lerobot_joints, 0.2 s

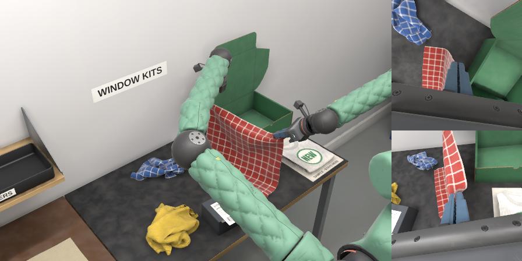R joints -47 127 62 141 57 -61 -95, 638 -145 232, 76 20 -61, 26 -97 0, 2. L joints 111 11 -99 67 99 -89 -111, 942 -66 264, 20 6 -98, 26 -97 0, 1. Torso joints 492. Base. Camera -201 910 1223, 63 -50 -59, -63 -78 -2
{"right_j1.pos": -47.5, "right_j2.pos": 126.6, "right_j3.pos": 62.1, "right_j4.pos": 140.8, "right_j5.pos": 57.3, "right_j6.pos": -61.5, "right_j7.pos": -95.5, "right_grip.pos": 2, "left_j1.pos": 111.1, "left_j2.pos": 11.4, "left_j3.pos": -99.0, "left_j4.pos": 67.3, "left_j5.pos": 99.0, "left_j6.pos": -89.2, "left_j7.pos": -110.5, "left_grip.pos": 1, "t1.pos": 492.2, "forward.pos": 0.0, "left.pos": 0.0, "turn_left.pos": 0.0}

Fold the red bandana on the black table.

{"right_j1.pos": -47.5, "right_j2.pos": 126.6, "right_j3.pos": 62.1, "right_j4.pos": 140.8, "right_j5.pos": 57.3, "right_j6.pos": -61.4, "right_j7.pos": -95.5, "right_grip.pos": 0, "left_j1.pos": 111.1, "left_j2.pos": 11.4, "left_j3.pos": -99.0, "left_j4.pos": 67.3, "left_j5.pos": 99.0, "left_j6.pos": -89.2, "left_j7.pos": -110.6, "left_grip.pos": 0, "t1.pos": 492.2, "forward.pos": 0.0, "left.pos": 0.0, "turn_left.pos": 0.0}
